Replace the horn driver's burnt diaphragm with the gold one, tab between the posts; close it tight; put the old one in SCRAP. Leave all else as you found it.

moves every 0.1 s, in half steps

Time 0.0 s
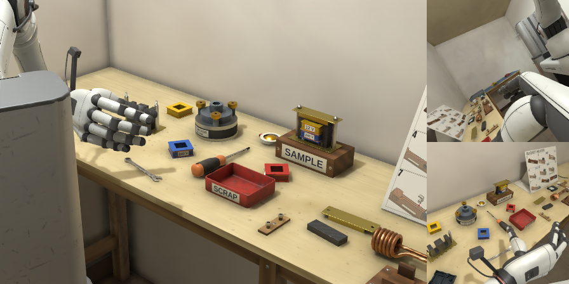C526 R464654602597524494501470405136t521485675i530648677m506649678r482650673l460647646e404581562

R501498498
Ri499500500m500498500
Ri497500500m500473498r500485502l500497502
Ri494500500m501437479r501441491l502469509
Ri493500499m502423446r502416458l509424494
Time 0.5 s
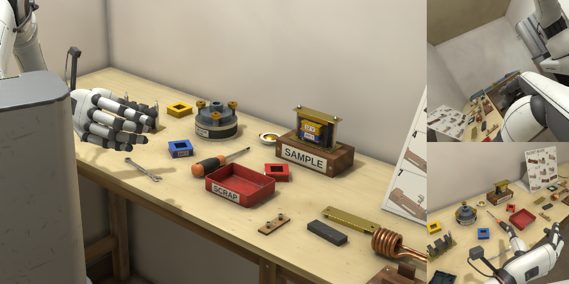C526 R465654602597524494501470405119t521485675i525648677m506600666r483608670l461627654e404581562

Rm503445439r503429424l510414454
Rm502477457r501468434l507445436
Rr501494465l501486451
Rm500498491l501501481
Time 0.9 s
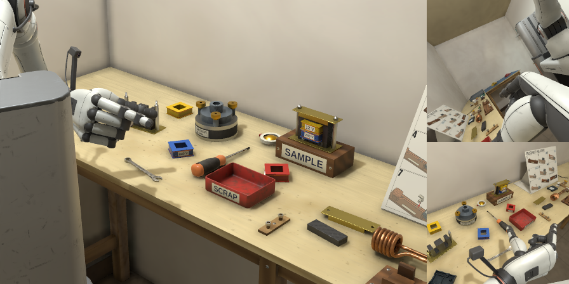C526 R464654602597524494501470405097t521484675i522643678m509562612r485557596l469555591e404581562

Ri499501500m500500493r501500497l501501491
R499496496496502507500t500506501i500496500
R499492496489504515500t500511501i500490500
R502486494478504529500t500513501i500488500
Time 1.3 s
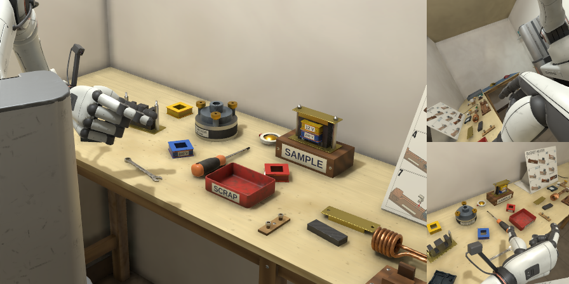C526 R464654601594531490502464407085t522493676i522635678m509562605r486557594l470555585e405580561

R502484494470506541500t500513500i500489500
R499480491467508552500t500512500i500488500
R495476490461508563500t500512500i500488500
R493474489459504571500t500513500i500489500
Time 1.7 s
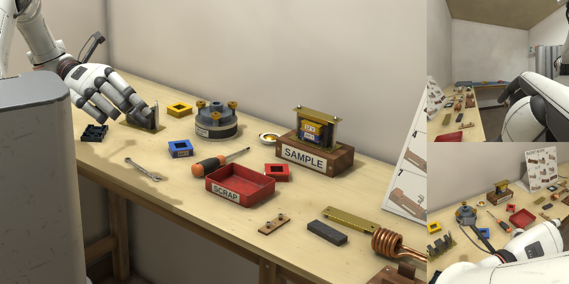C526 R462651599572564473518444419062t522508677i522620678m509562605r486557593l470555585e407572557

R488478490461500576500t500511500i500495500
R487478489465498579500t500504500i500497500
R482480490468494580500t500503500
R477482493473490580500t500505500i500493500m500500499r500501499l500501499
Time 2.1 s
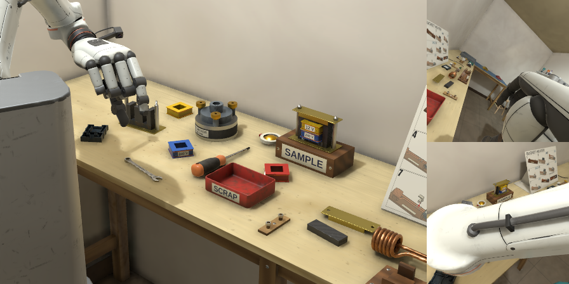C526 R456648596526585454554448434052t522516677i522616678m509562605r486557593l470555585e412564552

R472484495477488581500t500501500i500499500m500499500r500501500l500501500
R470484497483486581500t500506500i500494500m500500499l500500499
R467484498489482581500t500499500i500503500m500500501r500500501l501500500
R466484500494480580500
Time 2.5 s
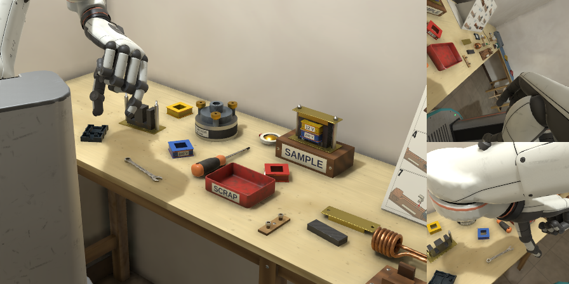C526 R447645595480581445583484447046t522520677i522613678m509562605r486557593l470556584e417560549

R466486502499478577500
R465488506505476577500
R464486508510474574500
R465484510515472572500
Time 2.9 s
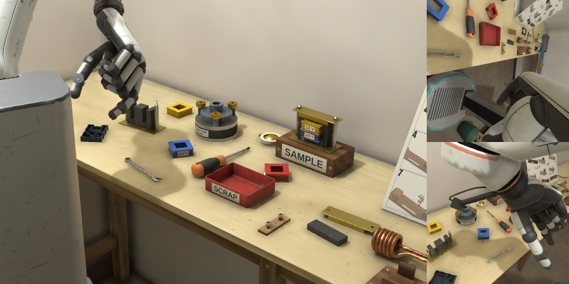C526 R437642597449561440586537464049t522518677i522615678m509562606r486557594l470556584e421558546

R465484512520472569500
R466486514526472565500
R467484517531470562500
R469482518536470560500
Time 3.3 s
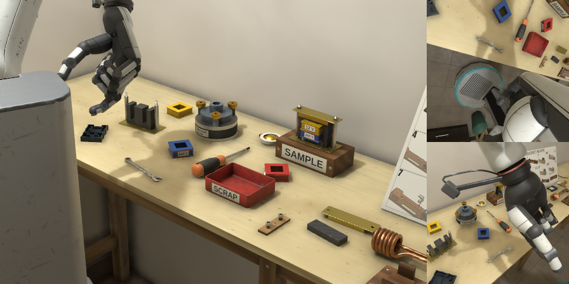C526 R429638601437544436561579494049t522518677i522615678m509562606r486557594l470556584e425556543

R473480519540470552500
R474478521546470548500
R476476524549472545500
R478476524552472542500
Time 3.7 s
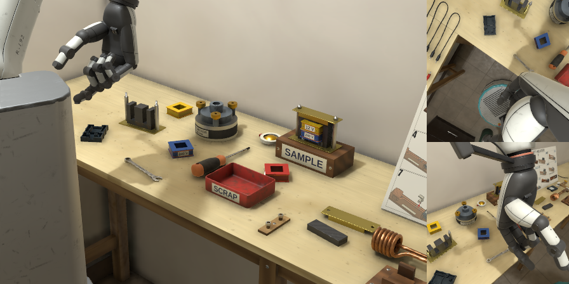C526 R424634606437542435525591534049t522518677i522615678m509562606r486557594l470556584e428552539

R482474524554474536500
R484474524556474530500
R487472527559476525500
R491470529561478519500
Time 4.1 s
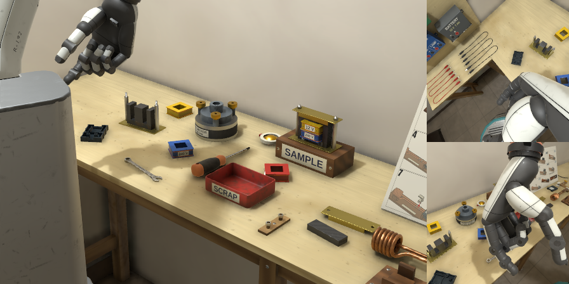C526 R421629613440555442495570571049t522518677i522615678m509562606r486557594l470556584e429547532

R493470527563480514500
R497470529562482509500
R499470529562484503500
R504470528561488498500
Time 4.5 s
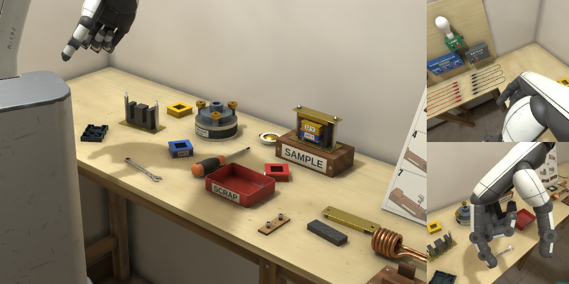C526 R421624622445575463479530593049t522518677i522615678m509562606r486557594l470556584e428541524

R506468527561490494500
R508470528561492488500
R512472527560494483500
R517472526557498480500
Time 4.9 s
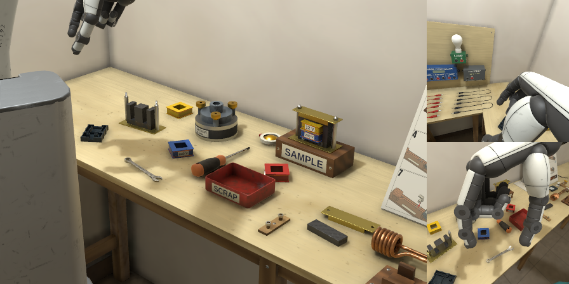C526 R425618631455589498473489596049t522518677i522615678m509562606r486557594l470556584e425536514

R519474525553500477500
R522474522551502472500
R526476519546506468500
R528476517542508467500
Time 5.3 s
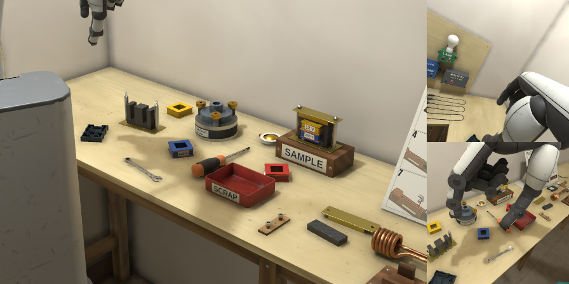C526 R431612638476592532469462587049t522518677i522615678m509562606r486557594l470556584e420531504

R527480515536508467500
R524482510529510469500
R522484505523510474500
R518488502517508478500
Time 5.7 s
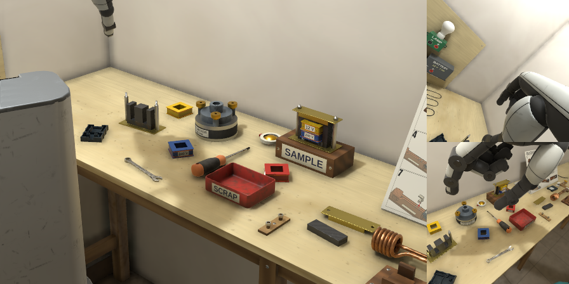C526 R438608642498586551465452580049t522518677i522615678m509562606r486557594l470556584e417529497

R514492502512506483500
R508496500506504489500
hold
hold
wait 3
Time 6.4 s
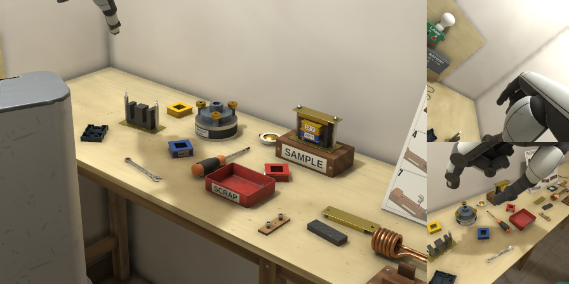C526 R440607642505584554463451579049t522518677i522615678m509562606r486557594l470556584e415529495

R499496497
hold
hold
hold
B503499496
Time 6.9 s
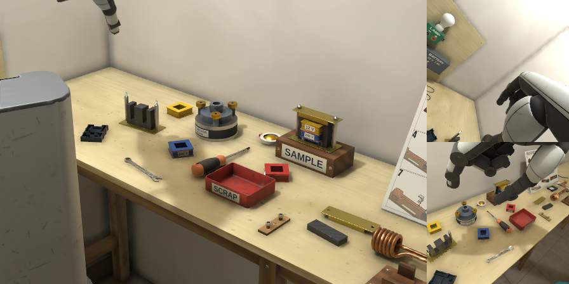C526 R440607642505584554463451579049t522518677i522615678m509562606r486557594l470556584e415529495

B512498484
B525495468
B537492453
B545490442
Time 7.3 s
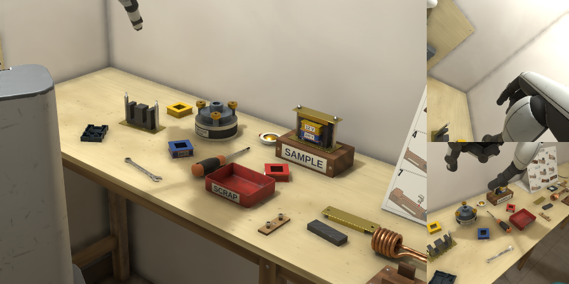C526 R457607650511584553472451583049t522518677i522615678m509562606r486557594l470556584e415529504

B549489435
B550488433
B548488435
B543490443
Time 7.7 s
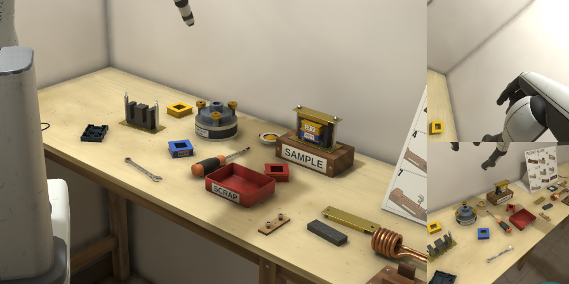C526 R488607661521584550489451587049t522518677i522615678m509562606r486557594l470556584e418529525

B533493456
B523496470
B510498486
hold
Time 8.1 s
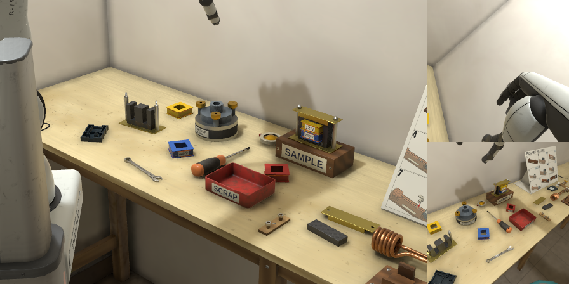C526 R500607663524584548496452587049t522518677i522615678m509562606r486557594l470556584e421529535

hold
hold
hold
hold
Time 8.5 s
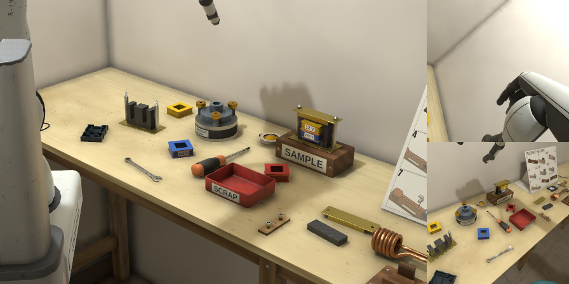C526 R500607662525584548496451587049t522518677i522615678m509562606r486557594l470556584e421529535

hold
hold
R499504497
R498514499e500516500
R500528500e500532500
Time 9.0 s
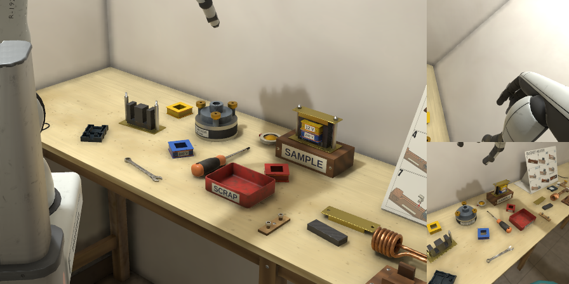C526 R500610662525584548496451587049t522518677i522615678m509562606r486557594l470556584e421530535

R498538499e500542500
R499546497e502542501
R499548497e501542503
R500548500e501542503
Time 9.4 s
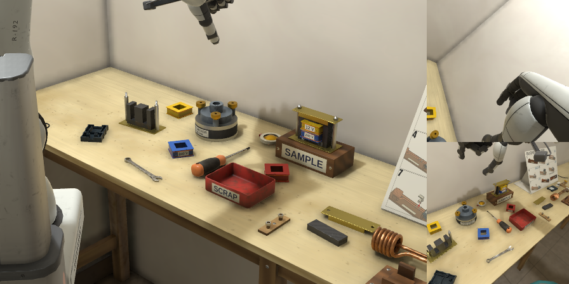C526 R500620662525584548496451587049t522518677i522615678m509562606r486557594l470556584e421539536

R500542500e502542501
R498540499e500542500
R499540497e498542499
R499540497e500542500
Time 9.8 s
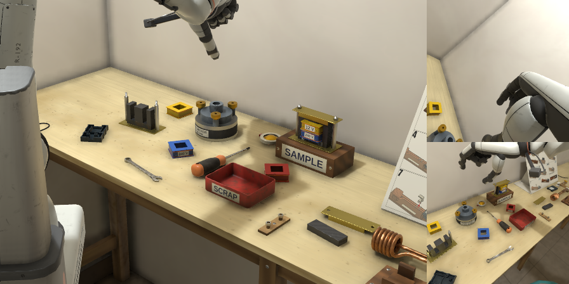C526 R500629662525584548496451587049t522518677i522615678m509562606r486557594l470556584e422548536

R499540497e500542500
R498538499e500540500
R498538499e500540500
R498536499e500540500
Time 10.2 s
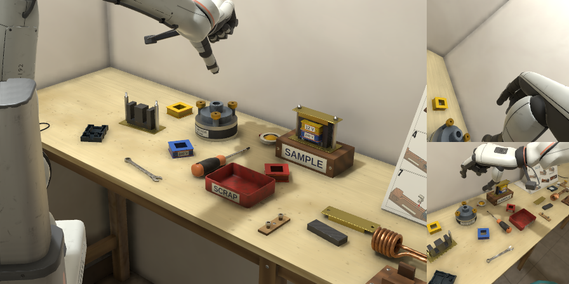C526 R499638662525584548496451587049t522518677i522615678m509562606r486557594l470556584e422557536

R501536498e500540500
R501536498e500540500
R498540499e500540500
R498536499e498540499
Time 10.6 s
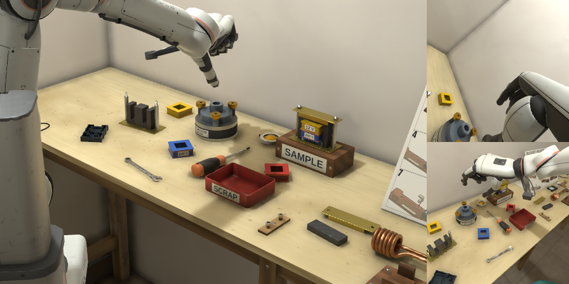C526 R499647662525584548496451587049t522518677i522615678m509562606r486557594l470556584e422566536

R498526499e497540497
R499512497e497524497
hold
hold
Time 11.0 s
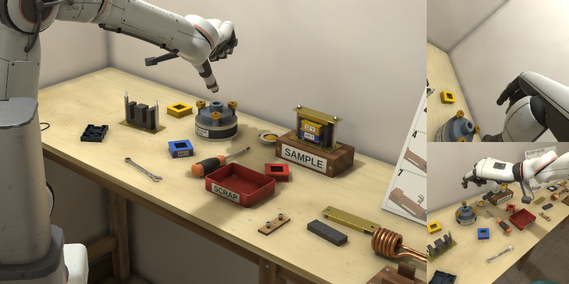C526 R499649662525584548496451587049t522518677i522615678m509562606r486557594l470556584e421572535

hold
hold
R500500500
R500498506496496501500
R502496515488492505500
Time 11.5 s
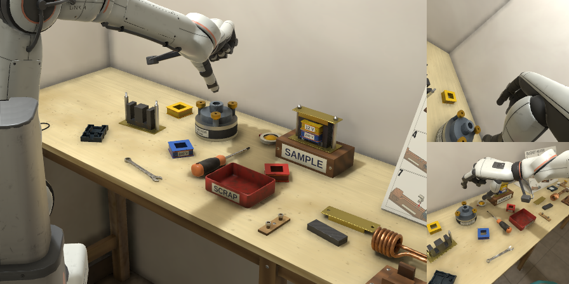C526 R500649663523585546494454588049t522518677i522615678m509562606r486557594l470556584e422572536

R503496524479486506500
R504496528475482507500
R505496531472482508500
R505496531470482507500
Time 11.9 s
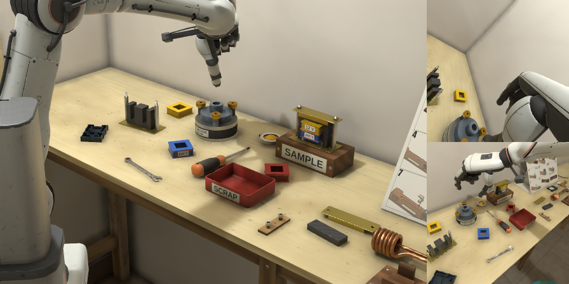C526 R500649669513594531485471595049t522518677i522615678m509562606r486557594l470556584e430575545

R504498533470480507500
R504498535470480509500
R506510535470480509500
R506526533470480507500
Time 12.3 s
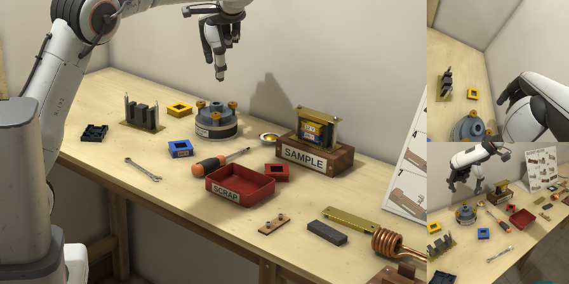C526 R501651675503600509471492595049t522518677i522615678m509562606r486557594l470556584e442584560

R504542528475482507500
R502558515486492504500
R499562502
R497550497
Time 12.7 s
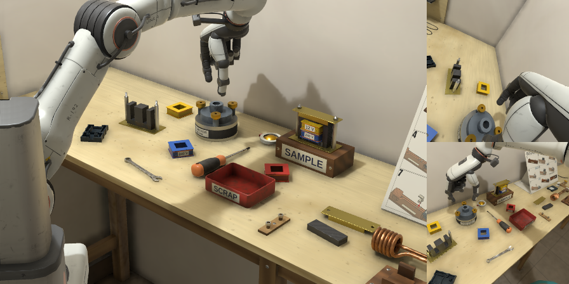C526 R501664678500600499466501594049t522518677i522615678m509562606r486557594l470556584e450595571

R499532497
hold
R499502497
hold
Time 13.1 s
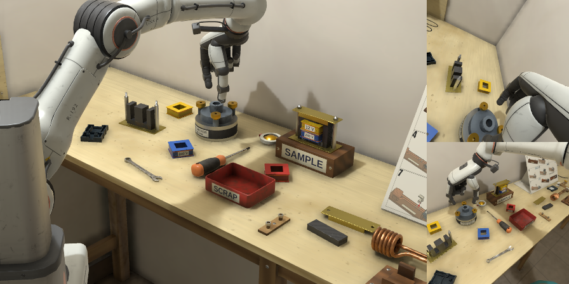C526 R501668678500600500466500594049t522518677i522615678m509562606r486557594l470556584e450594571

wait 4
R499496497
hold
hold
hold
R499498497i500501500
Rt500495501i501507501m500500509r500499503
Rt500484502i503515502m498511538r499499526l501497512
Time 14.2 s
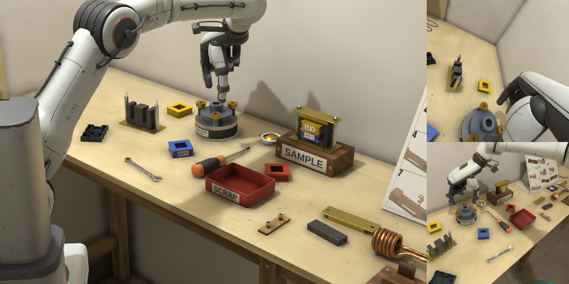C526 R501667678500600500466500594052t522517677i522617679m509562608r486557594l470556584e450594571

Rt500474500i506525500m497548564r497521561l500504544
Rt500473498i507525498m497581558r493570573l494541566
Ri505517497m499573531r497586549l488586549
Rt500492498r499568516l490579518
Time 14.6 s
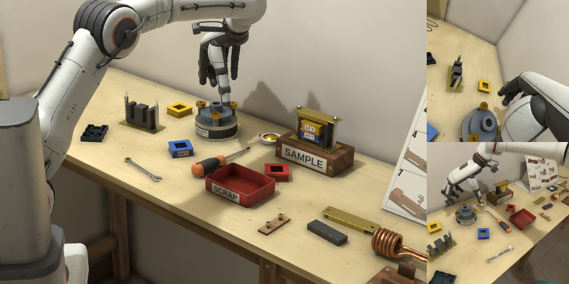C526 R501667678500600500466500594133t521486676i529647677m505635678r480617674l463595654e450594571

Rm500514499r502530499l495547495
Rr501512498l501515494
R499502497t500503501i500497501m500499500r500502499l501505498
R499516496t500503501l501503498
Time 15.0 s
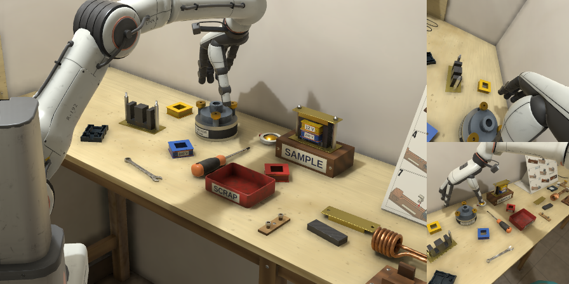C526 R501668678500600500466500594136t521485675i530648677m505648678r482648672l460644648e450594571

R499532496r500498500
R499542496l500502499
R499544497
R499544497
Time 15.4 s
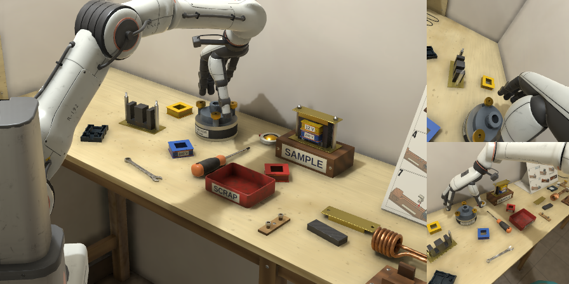C526 R501677677500600500466500594136t521487676i530646678m505646678r482647672l461644648e450595571

R499544497
R499544497
R499542497
R499536497
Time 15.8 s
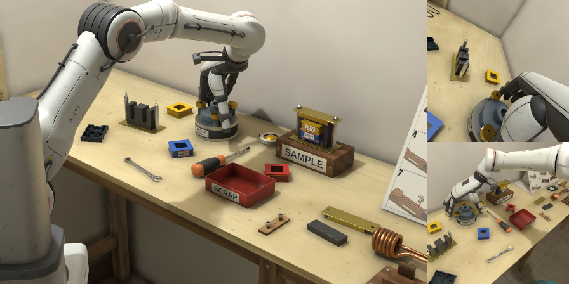C526 R501687677500600500466500594136t521487676i530646678m505646678r482647672l460645647e452597572

R499526497
hold
R498502499
hold
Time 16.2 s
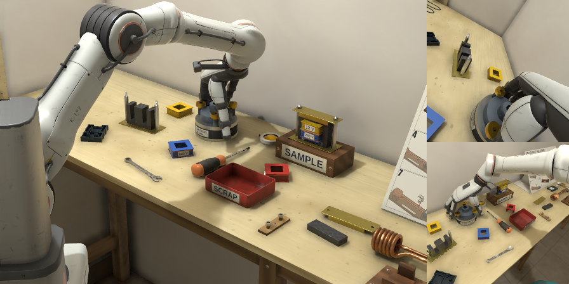C526 R502690677500600500466500594136t521486676i530646678m505646678r482647672l460645647e452598573

hold
Rt500499500i500496500m500496500r500496500l500497502
Ri500495500m500495500r500494500
Ri500495500m500495500
Ri500495500m500495500r500494500l500498501
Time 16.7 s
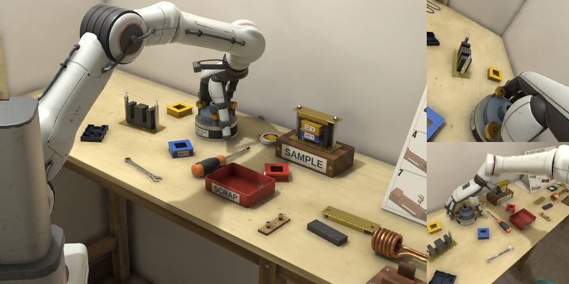C526 R502690677500600500466500594135t521485675i530641678m505641678r482641672l460642649e452598573

Ri500495500m500495500r500494500
Ri500495500m500495500r500494500
Ri500495500m500495500r500494500
Ri500495500m500495500r500494500
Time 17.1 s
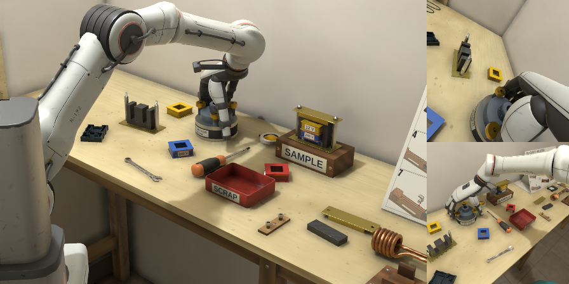C526 R502691677500600500466500594128t521485675i529634678m506635678r482634672l460641649e452598573

Ri500495500m500495500r500494500
Ri500495500m500495500r500494500
Ri501500500m500495500r500494500
Rm500495500r500494500
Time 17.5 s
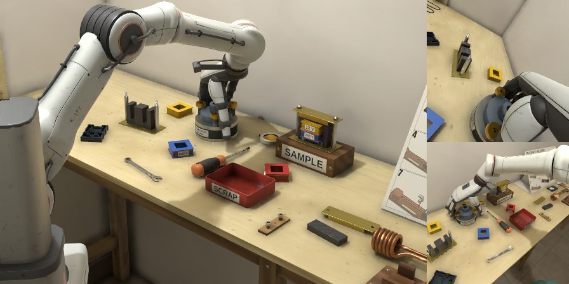C526 R501691678500600500466500594124t521485675i530630678m506630678r482626672l460641649e452598573

Rt500510503i500496501m500499500r500498500l500503499
Rt501524505i499489501m500496500l500502499
Rt501539505i499481500m500491499l501500500
Rt503545503i499475499m500486498r500501500l500497501
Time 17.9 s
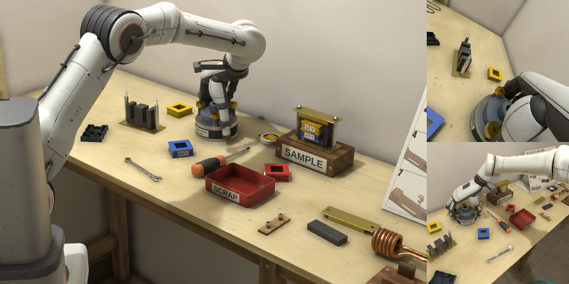C526 R502690677500600500465500594108t517500679i530629678m506629678r482624672l461641649e452598573

Rt506535502i499474499m500485499
Rt505533501i499473499m501485499r500499500l499500500
R497498497501500498500l500488505
Rl501486506
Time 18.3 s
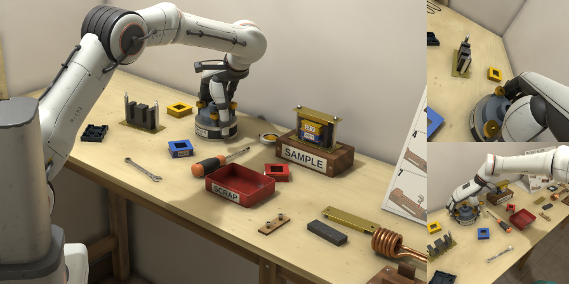C526 R502691677499600500465500594104t521503679i530628678m505627678r482623672l460638651e453598573

Rl500503499
Rl501494502
Rl500498501
Rt502533501l500497501
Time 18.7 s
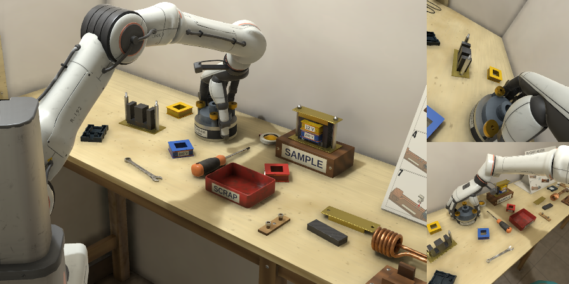C526 R502691677500600500465500594104t521502679i530628678m505627678r482623672l461627655e452598573

Ri499473499l500499500
hold
Rl500496501
hold
R497496497
Rt501532501
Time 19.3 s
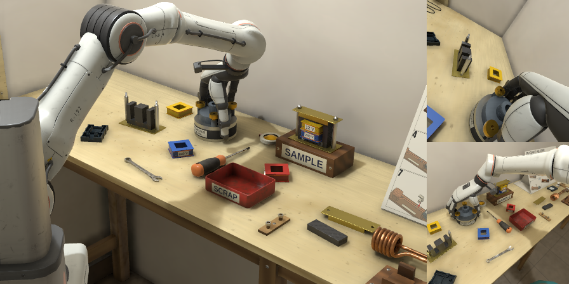C526 R502690677500600500465500594104t521502679i530628678m505627678r482623672l461624655e452598573

hold
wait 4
R498494499
R498490499
R499486497
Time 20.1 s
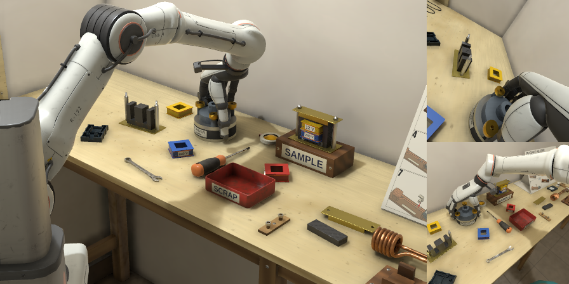C526 R502690677500600500465500594104t522502679i531628678m505627678r482623672l461624655e452598573

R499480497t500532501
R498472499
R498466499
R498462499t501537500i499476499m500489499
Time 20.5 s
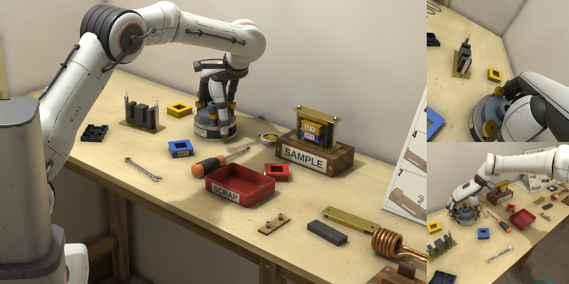C526 R501690677499600500465500594104t522502679i531628678m505626678r482623672l461624655e452597573

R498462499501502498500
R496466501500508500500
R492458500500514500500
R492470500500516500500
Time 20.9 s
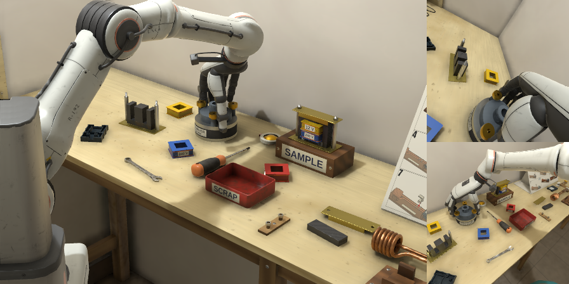C526 R501685678500600500471500596099t521504679i531624678m505625678r482623672l461624655e450595571

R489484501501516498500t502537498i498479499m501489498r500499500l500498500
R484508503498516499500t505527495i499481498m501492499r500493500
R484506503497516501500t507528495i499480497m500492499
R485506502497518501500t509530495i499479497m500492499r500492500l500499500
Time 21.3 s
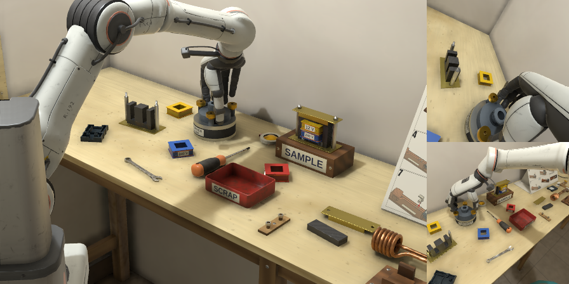C526 R500682678500600501482499598076t517516679i530613678m506613677r482618672l461622655e447591569

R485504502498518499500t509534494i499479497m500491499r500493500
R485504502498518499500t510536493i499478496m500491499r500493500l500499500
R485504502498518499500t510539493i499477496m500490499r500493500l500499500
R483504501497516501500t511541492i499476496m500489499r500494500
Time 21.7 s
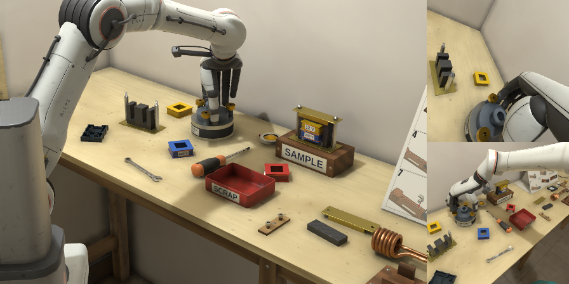C526 R499682679500600502495498600075t518514677i531611678m505610677r482609672l461621655e444589567

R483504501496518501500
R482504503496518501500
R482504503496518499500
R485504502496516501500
